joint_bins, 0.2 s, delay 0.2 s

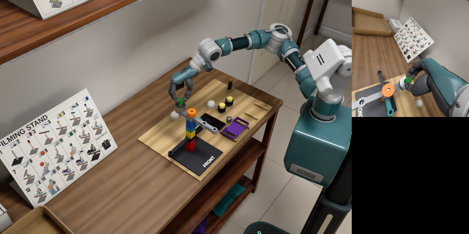R joints 105 41 -93 100 94 -55 32, 562 -3 274, -10 20 -97, 83 55 3, 14, tips 15 33 124, 23 62 125, 6 62 125, -10 43 56, -22 42 51. Torso joints 661. Base. Camera 53 933 1179, 36 -63 -69, -87 -50 1

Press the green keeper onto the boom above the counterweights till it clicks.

128 128 128 128 128 128 128 0 128 128 128 128 128 128 128 128 128 128 128 128 128 128 128 128 128 128 128
